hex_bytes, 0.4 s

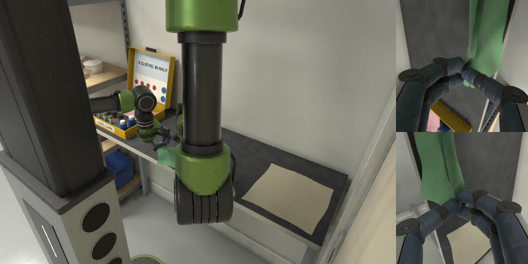R 33 603 752, 37 78 50, 46 -62 63, 0, tips 0 -11 143, 12 2 144, -12 0 145. L -123 609 865, 37 78 50, -46 62 -63, 0, tips 0 8 143, 12 -6 144, -12 -4 145. Base. Camera 718, 1 54 84, 100 -2 0

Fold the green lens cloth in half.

80677D8F483E7F9803FFF80080080080080080080080080080385D90A7A87F5806FFF800800800800800800800800800800800800
